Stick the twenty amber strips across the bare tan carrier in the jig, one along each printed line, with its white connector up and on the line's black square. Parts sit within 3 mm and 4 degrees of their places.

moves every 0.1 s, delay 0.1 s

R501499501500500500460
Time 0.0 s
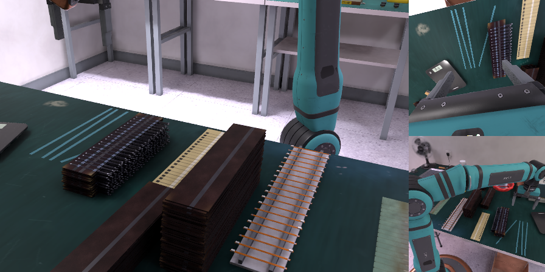C528 R435558468500600500593500463110

R505500499500498500460
R512502498500496500460
R524505495500491500460
R536509493500486500460
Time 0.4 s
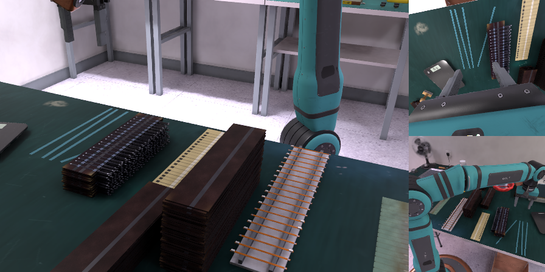C528 R438560467500600500595500468067

R547512491500483500460
R554514490500481500465
R558514489499480500500
R559514489499480500500
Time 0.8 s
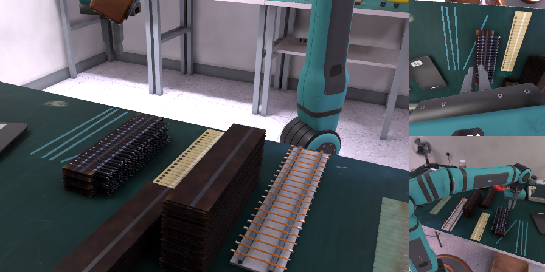C528 R457565463500600500600500491010

R560514490499481500500
R561513491500481499500
R561513491500480499500
R560512491500480499500
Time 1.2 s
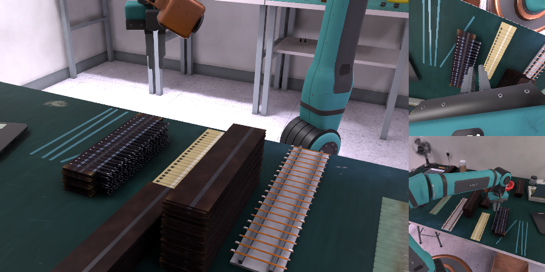C528 R477570459500600500599500514010

R560513491499480500500
R560513491499481500500
R560514490499480499500
R559514488500480499500
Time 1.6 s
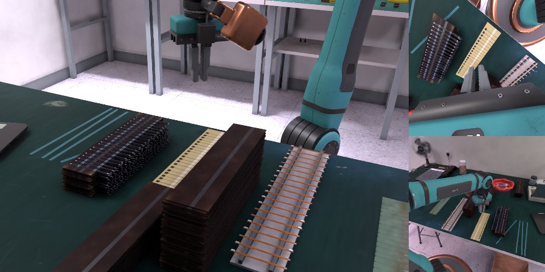C528 R502576455499600500591501542010

R558515486500480499500
R557516485500481499500
R556517484499481499500
R555519482499480499500
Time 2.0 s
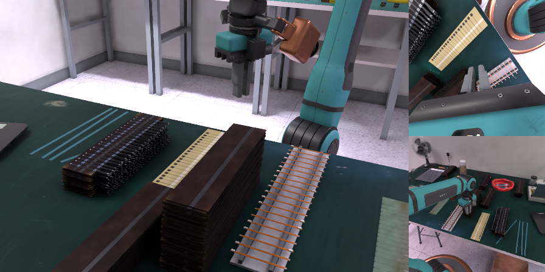C528 R521582450499600501579500561010

R554521480499480499500
R553524478500480499500
R549526478500481498500
R543528479500481498500
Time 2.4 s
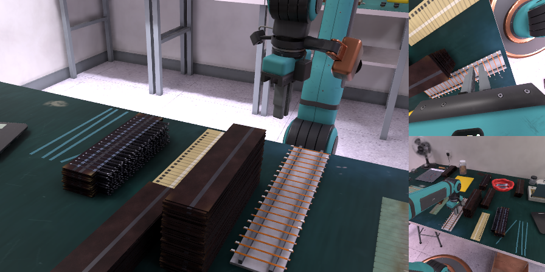C528 R543592442499600501558500582010

R532526483499484498500
R520522489499488499500
R510514495499493499500
R504508498
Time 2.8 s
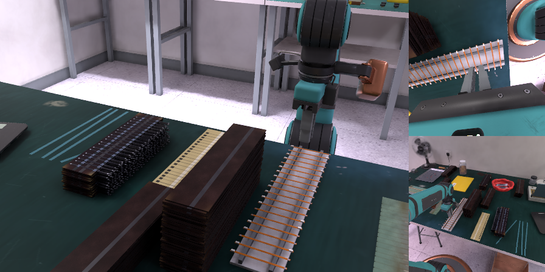C528 R552600437499600500544500590010

R501504500
hold
hold
hold
hold
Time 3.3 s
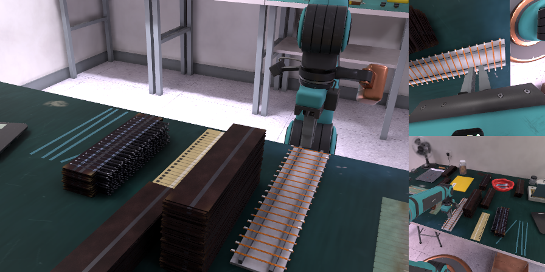C528 R552602437500600500543500590010

hold
hold
R501498501
hold
hold
R500499501
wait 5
R498509494
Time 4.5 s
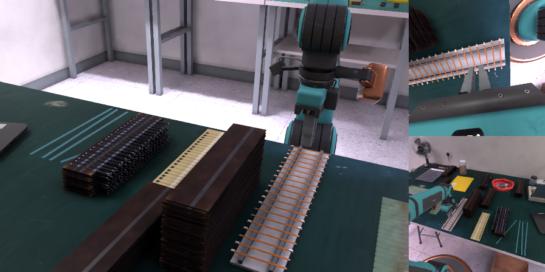C528 R552601437500600500543500590010

R496519487
R495527482
R495526483
R497521490
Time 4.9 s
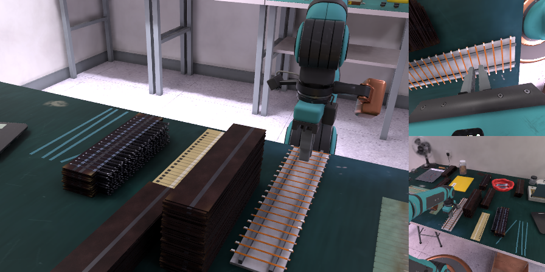C528 R551610431500600500543500590010

R499515496
R500509500
R500505501
R500502501
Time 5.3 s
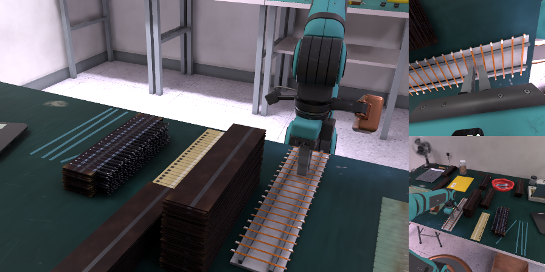C528 R550615430500600500543500590010

hold
hold
hold
R500499500500499500490
hold
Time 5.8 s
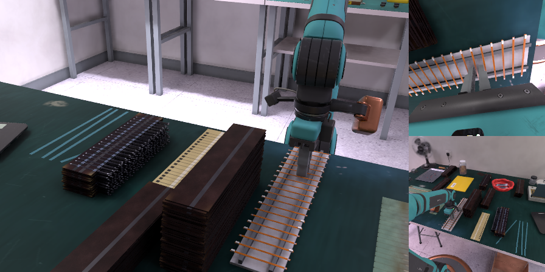C528 R550615430500600500542500591009

hold
R501499501
hold
hold
R500499501
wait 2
R500495501
R500491501
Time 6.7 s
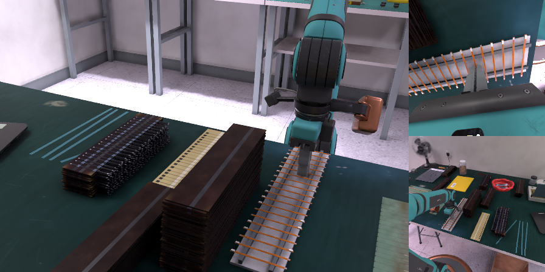C528 R550615430500600500542500591002

R498486504
R495483508
R490481515
R486481520
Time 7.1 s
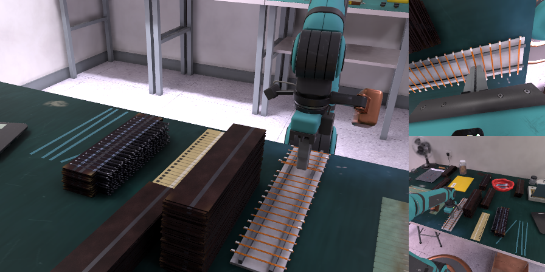C528 R549610432500600500542500591002

R481483525
R476485529500501501500
R472489533
R469493536
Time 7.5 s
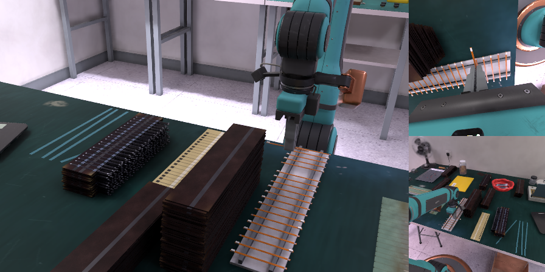C528 R541604441501600499542500591002

R466497538
R465499539
R465502539
R465504538
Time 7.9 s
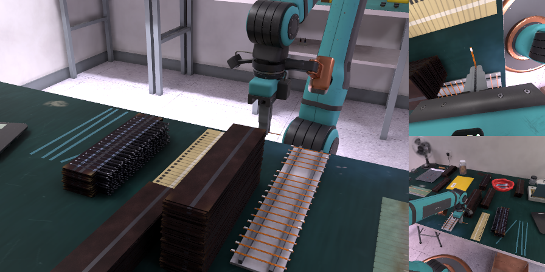C528 R529603455501600499542501591002

R467506536
R470507533
R475508528
R479509523
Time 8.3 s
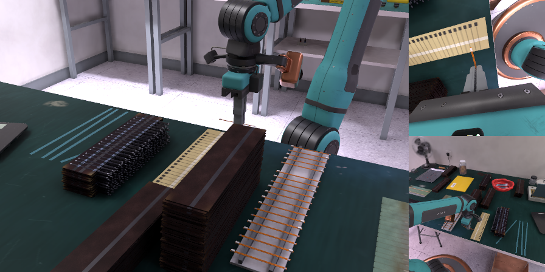C528 R517605468501600499542501591002

R486510515
R492511509
R497509504
R499506502
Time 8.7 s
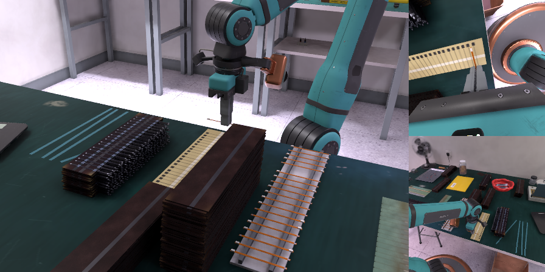C528 R512609473500600500543500590002

hold
hold
hold
R500507501
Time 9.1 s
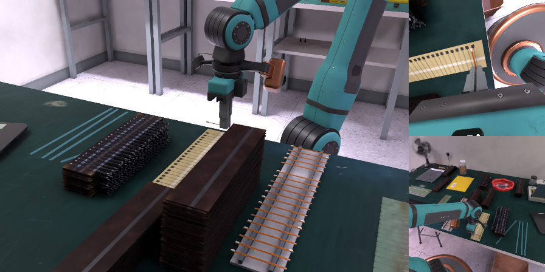C528 R512610473500600500543500590002

R500514502
R500517503
R500514502
R500509501
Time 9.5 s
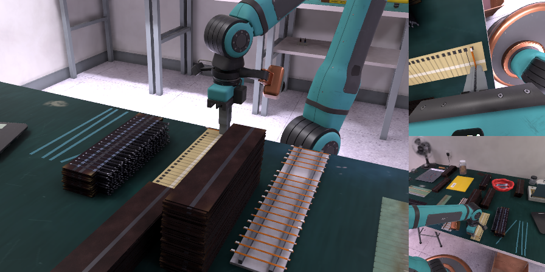C528 R512616474500600500543500590002

R500506500
hold
hold
R501499501
hold
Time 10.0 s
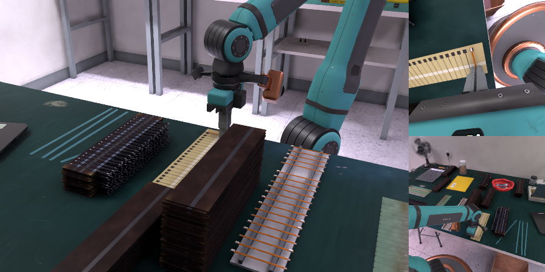C528 R512617474500600500543500590002

R500498501
hold
hold
hold
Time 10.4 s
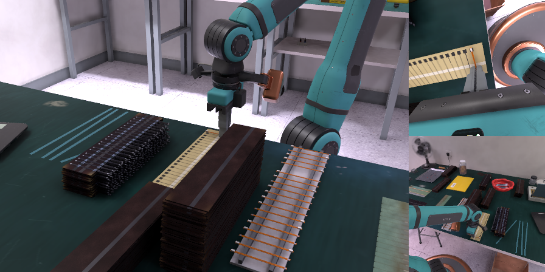C528 R512617474500600500543500590002

R501499500500500500510
R501499500500500500508
hold
R500500501
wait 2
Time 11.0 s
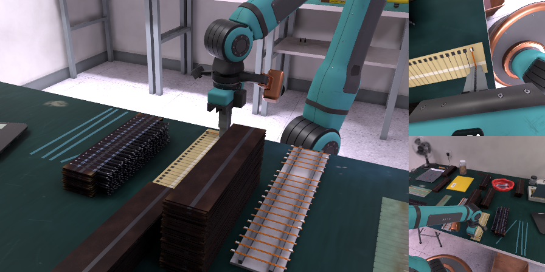C528 R512617474500600500543500590010

hold
hold
R500495501
R501491500
R505486495
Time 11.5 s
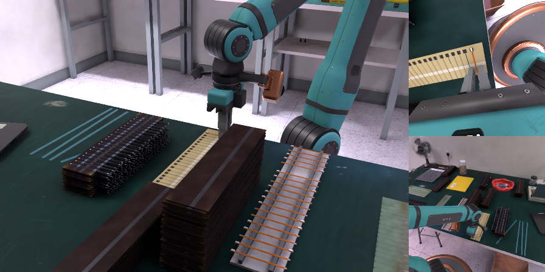C528 R512617474500600500543500590010

R511484488
R518481479
R523481471
R529481464
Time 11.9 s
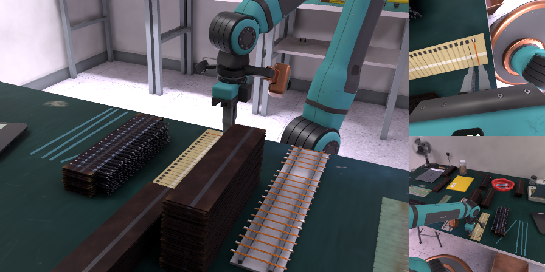C528 R516610468500600500543500590010

R533483459
R536485455
R537488453
R537493453
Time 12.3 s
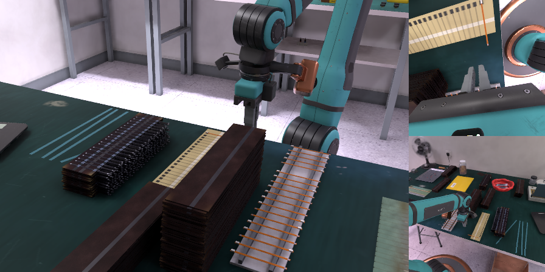C528 R529604452499600501543500590010

R536498454
R533507457
R529513460
R524520467
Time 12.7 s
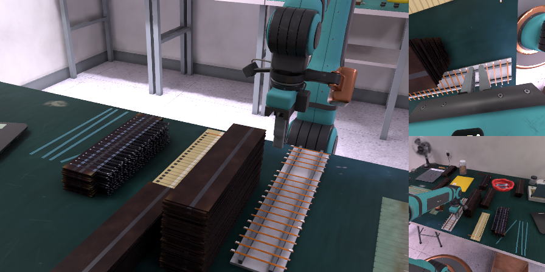C528 R541605435499600501543500590010

R519522474
R513520483
R507515491
R503510497
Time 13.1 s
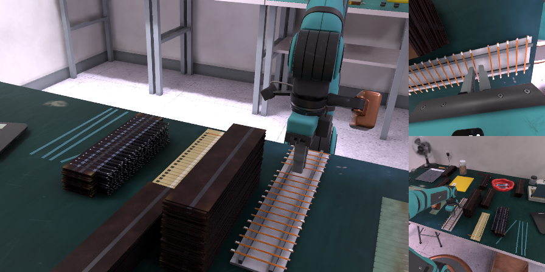C528 R548613426499600501543500590010

R501506499
hold
hold
R500499501
